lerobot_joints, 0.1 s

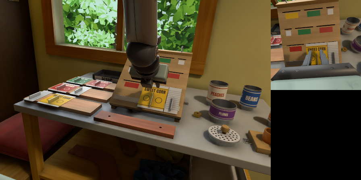R joints 36 33 19 125 -20 -27 -2, 605 -138 127, 80 0 -60, 0 -100 0, 26. Torso joints 520. Base. Camera -10 -257 326, 90 27 -34, 31 -95 6
{"j1.pos": 36.2, "j2.pos": 32.8, "j3.pos": 19.3, "j4.pos": 124.7, "j5.pos": -20.4, "j6.pos": -26.9, "j7.pos": -1.7, "grip.pos": 23, "t1.pos": 519.5, "forward.pos": 0.0, "left.pos": 0.0, "turn_left.pos": 0.0}

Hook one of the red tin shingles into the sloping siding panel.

{"j1.pos": 26.0, "j2.pos": 30.0, "j3.pos": 16.2, "j4.pos": 122.6, "j5.pos": -10.6, "j6.pos": -19.6, "j7.pos": -3.7, "grip.pos": 23, "t1.pos": 519.5, "forward.pos": 0.0, "left.pos": 0.0, "turn_left.pos": 0.0}
